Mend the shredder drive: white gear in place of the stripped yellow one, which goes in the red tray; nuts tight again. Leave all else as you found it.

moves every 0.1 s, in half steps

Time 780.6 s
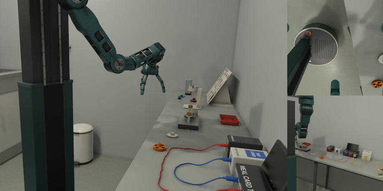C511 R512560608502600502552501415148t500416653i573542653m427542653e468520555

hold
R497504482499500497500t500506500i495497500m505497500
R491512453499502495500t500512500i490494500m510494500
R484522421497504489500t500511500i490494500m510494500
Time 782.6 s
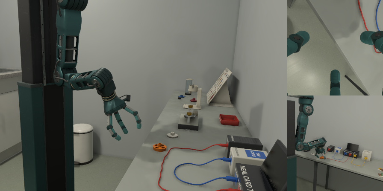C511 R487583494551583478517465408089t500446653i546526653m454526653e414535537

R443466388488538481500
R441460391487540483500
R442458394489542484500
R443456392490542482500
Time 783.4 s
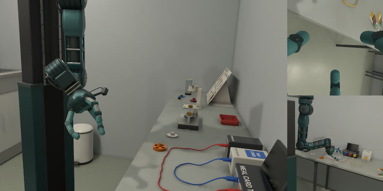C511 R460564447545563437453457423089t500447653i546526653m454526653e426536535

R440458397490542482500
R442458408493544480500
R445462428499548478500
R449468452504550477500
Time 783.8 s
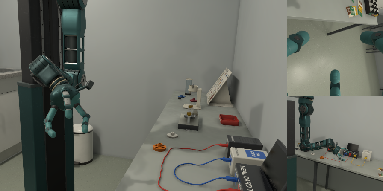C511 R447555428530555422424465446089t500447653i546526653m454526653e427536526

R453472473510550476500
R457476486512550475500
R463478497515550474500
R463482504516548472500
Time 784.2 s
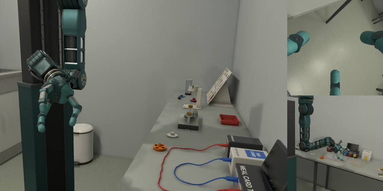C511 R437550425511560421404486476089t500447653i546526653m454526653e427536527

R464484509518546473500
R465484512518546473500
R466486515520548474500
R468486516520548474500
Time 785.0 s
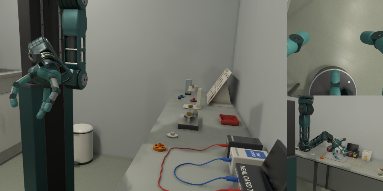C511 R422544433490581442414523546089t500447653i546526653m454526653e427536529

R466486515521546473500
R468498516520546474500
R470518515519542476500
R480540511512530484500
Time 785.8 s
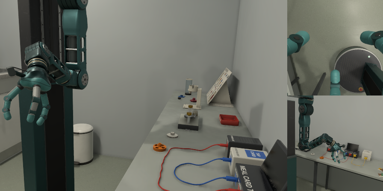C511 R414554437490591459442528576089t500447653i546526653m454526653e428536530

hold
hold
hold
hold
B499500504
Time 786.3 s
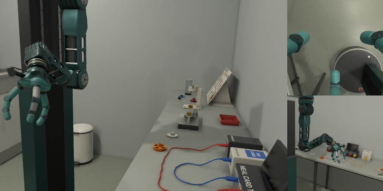C511 R414554437490591459441528576089t500447653i546526653m454526653e428536530

B498500510
B497500518
B496500526
B494500532
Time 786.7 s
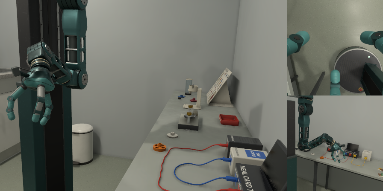C511 R418554438492591459438528573089t500447653i546526653m454526653e427536531

R502500501 B493500538
B492500544
B491500550
B490499556
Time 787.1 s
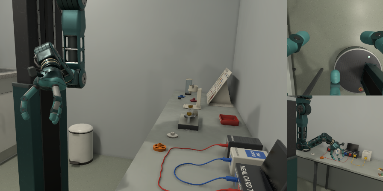C511 R428554441497591458429528564089t500447653i546526653m454526653e425536536

B489499561
B488499565
B487499568
R500500500 B486499572
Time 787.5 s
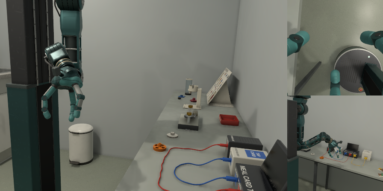C511 R442554449506591458418528549089t500447653i546526653m454526653e420536541

B486499576
R500500500 B486499580
B485499581
B485499582
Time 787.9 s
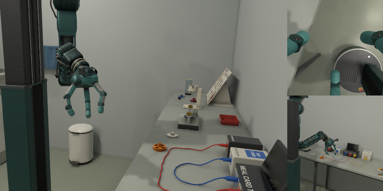C511 R457554463515591461408528528089t500447653i546526653m454526653e413536546

B485499583
B485499584
B484499584
R500500500 B484499584
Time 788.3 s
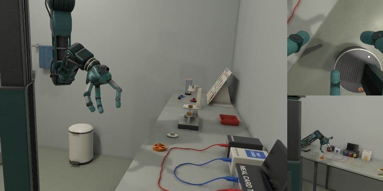C511 R468554480525591466404528504089t500447653i546526653m454526653e405536550

B485499582
B486499579
B486499576
B486499574
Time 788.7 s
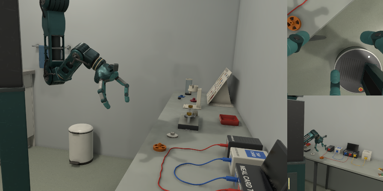C511 R474554499532591473406528481089t500447653i546526653m454526653e396536551

B487499570
B488499566
B489499561
B490499556
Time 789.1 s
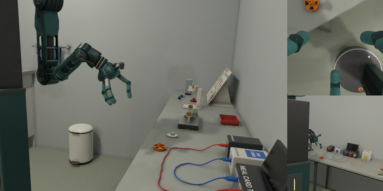C511 R476554515537591480412528462089t500447653i546526653m454526653e389536551

B491499550
B492499545
B493499538
B494499532
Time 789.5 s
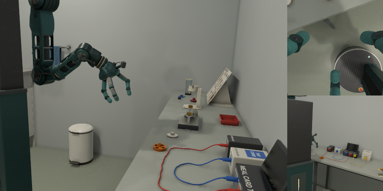C511 R475554527540591486418528450089t500447653i546526653m454526653e384536550

R501500498 B495499525
B496499519
B498499512
hold
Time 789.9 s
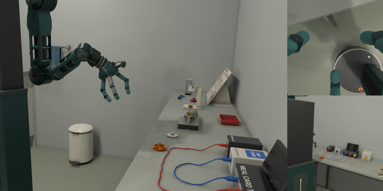C511 R475554531541591488421528445089t500447653i546526653m454526653e382536549

R500500500 B503499500
B510499497
B518499495
B525499495
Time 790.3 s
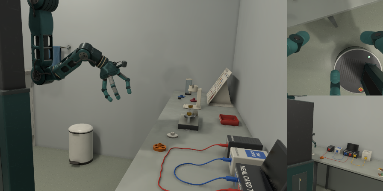C511 R476554532541591488421528446089t500447653i546526653m454526653e385536552

R504502505500500500500 B532499495
B539500493
B545500491
B550499487
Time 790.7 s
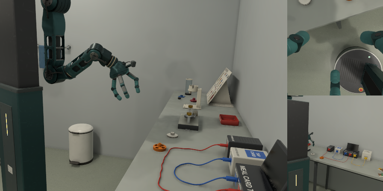C511 R487554542540591487419529449089t500447653i546526653m454526653e396536565

B555499484
B560499484
B564499483
B567499481
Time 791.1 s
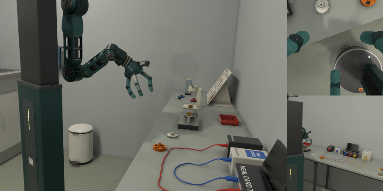C511 R504554556540591484416528453089t500447653i546526653m454526653e414536583

B569499481
B570499480
B571499479
B571499479
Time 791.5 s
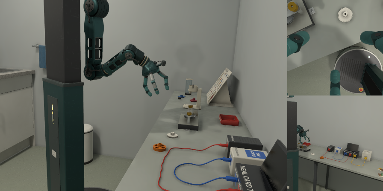C511 R525554571538591482413528459089t500447653i546526653m454526653e437536604

B570499479
B569499479
B566499479
B562499480
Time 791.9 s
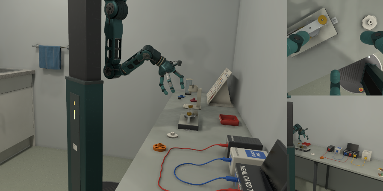C511 R547554585537591479411528464089t500447653i546526653m454526653e460536624

B558499482
B554499484
B549499485
B542500487
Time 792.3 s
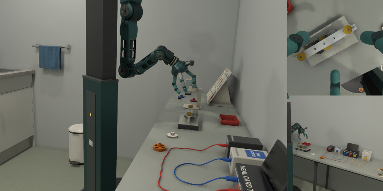C511 R564554595536591477409528469089t500447653i546526653m454526653e480536638

B536500489
B530500490
B523500492
B515500495
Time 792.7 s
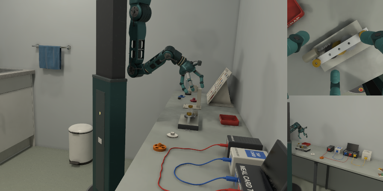C511 R575554600535591476408528472089t500447653i546526653m454526653e492536645

B507500496
hold
hold
hold
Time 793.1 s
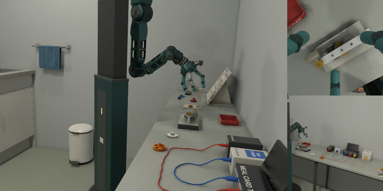C511 R576554600535591476408528472089t500447653i546526653m454526653e493536646

hold
hold
hold
hold
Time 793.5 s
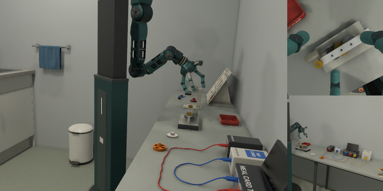C511 R576554600535591476408528472089t500447653i546526653m454526653e493536646

hold
R494500490505512503500t500503500i497498500m503498500
R492506479512524507500t500509500i492496500m508496500
R490526469516536512500t500512500i490494500m510494500
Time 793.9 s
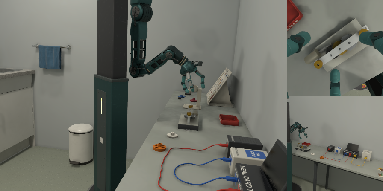C511 R574554598531592477406527482083t500450653i543525653m457525653e495536645

R488546461521544515500t500512500i490494500m510494500
R486554457523548516500t500512500i489494500m511494500
R484554456521548515500t500512500i489494500m511494500
R483556458521548515500t500507498i492495498m508495498
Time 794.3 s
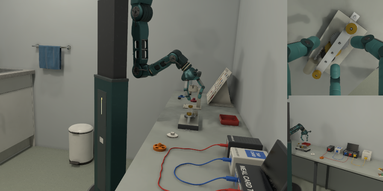C511 R571566589513598486403516519052t500466653i530517653m470517653e499536641

R483556458521548515500t500522491i473484487m527484487
R486554461521542512500t500502499i498499499m502499499
R489552468517534510500t500513496i484491493m516491493
R492546482508520507500t500491505i511507506m489506506
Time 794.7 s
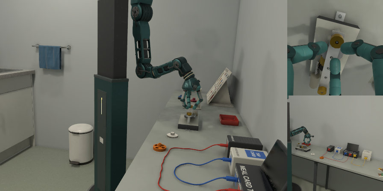C511 R567578581501600500413501550023t500478649i516509648m484509648e505536635

R497536494
R499522502
R499508502500500500500
R499502502
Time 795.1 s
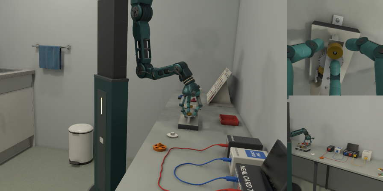C511 R567583581500600500415500553040t500471653i525514652m476514652e505536635

hold
hold
hold
R500500500t500504500i498499500m502499500
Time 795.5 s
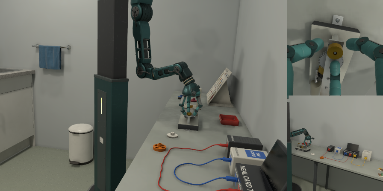C511 R567583581500600500415500553041t500471653i525514652m475514652e505536635

R500500500500498500500t500510500i493496500m507496500
R500500500500496500500t500513500i490494500m510494500
Rt500503499i497498499m503498499
R500500500500498500500t500510495i487493494m513493494
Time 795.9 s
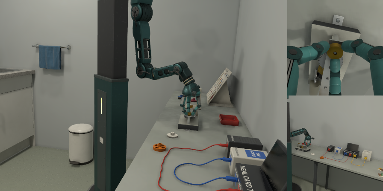C511 R567583581500600500414500551024t500480653i518510652m482510652e505536635

R500500500500490500500t500518490i479488487m521488487
R500500500500460500500t500523488i472484482m528484482
R500498500500428500500
R500498500498414499500
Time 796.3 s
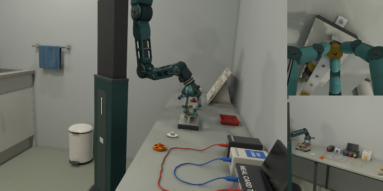C511 R567583581500600500401500516019t500482651i516509651m484509651e506535633

R500498500498410499500i475485483
R500498500500408500500
R500498500500408500500
R500498500500410500500
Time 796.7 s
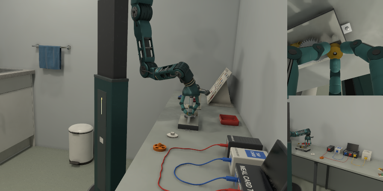C511 R567584581500600499413500450019t500482651i516509651m484509651e511533625

R500498500500416500500
R500498500503448499500
R500498500502482501500
hold
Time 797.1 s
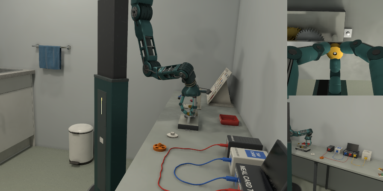C511 R567583581500600500434500425019t500482651i516509651m484509651e515531620

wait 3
R498498499
hold
hold
R498496499t500511495i486492493m514492493
R496494500t500499500i499500500m501500500
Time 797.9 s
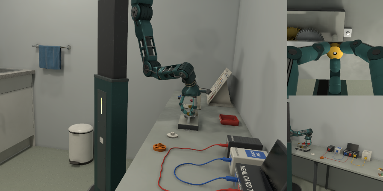C511 R567583581500600500433500426020t500482652i516509651m484509652e515531619

R478492501500506500500i501500500m499500500
R459492499500512500500t500499499i501501499m499501499
R449496489500514500500t500501499i501501500m497502500
R453500473500516500500t500504498i502501500m497502500
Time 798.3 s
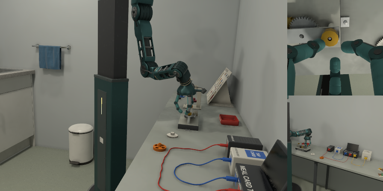C511 R559582580500600501428500431028t500473654i517510651m482510651e511532622

R473500459498516499500t500504497i503502500m496502500
R496500456500516500500t500503497
R519500467499516502500
R533502487499514502500t500498501i502501501m498501501
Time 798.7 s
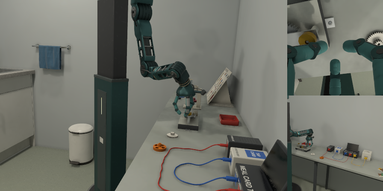C511 R560582572500600500420500440030t500477650i520512651m479512651e511531618

R539498509500514500500t500497502i502501501
R535498527500514500500i502501501
R522500541500514500500t500496502
R505502547500514500500
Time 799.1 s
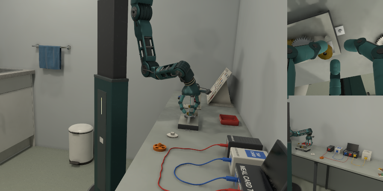C511 R566582577500600500414500449033t500476652i522513652m478513652e513532621

R484504539500514500500t500495501
R466502526500514500500
R455500506500516500500
R456500488500516500500t500501500
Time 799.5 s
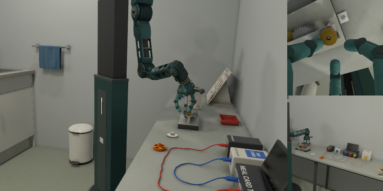C511 R559582582501600500409501459038t500468653i522513652m478513652e507534628

R465500473500514500500t500504499
R482502459499514502500t500507499
R508500454497516501500t500507499
R532500465500516500500
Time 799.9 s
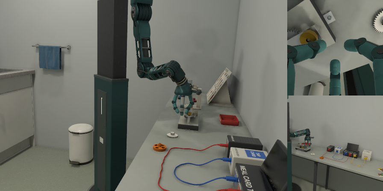C511 R557582575501600500405501469033t500476652i522513652m478513652e506534626

R542500492500516500500t500499500
R544498512498516499500
R533498531500514500500m499501500
R519500543500514500500t500495501
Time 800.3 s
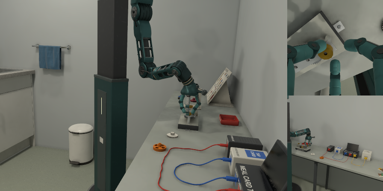C511 R565582578500600500402500480035t500474652i522513652m478513652e509534626

R497502540500514500500t500497501
R476502532500514500500
R462500517500514500500t500501500
R454500503500514500500
